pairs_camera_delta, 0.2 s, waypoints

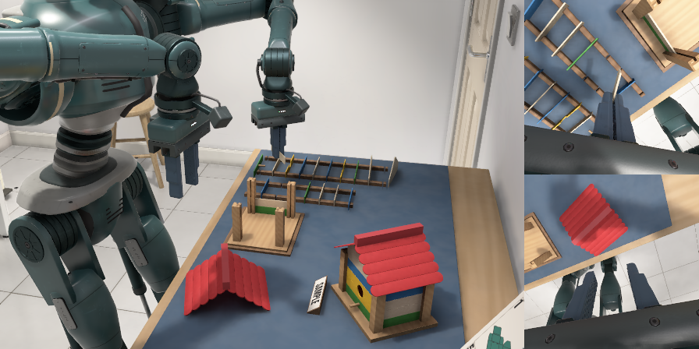R -126 15 959, 1 90 44, -39 41 -82, 40. L 37 -52 1357, 2 90 44, -93 17 -31, 1. Base. Camera 1513, -1 -90 -44

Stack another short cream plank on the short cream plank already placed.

R: position x=+0 y=+0 z=+0 | L: position x=-2 y=-2 z=-14 rotation rx=-0.1 ry=-8.1 rz=-4.0 grip=-1 | base forward=+0 left=+0 turn_left=+0.0
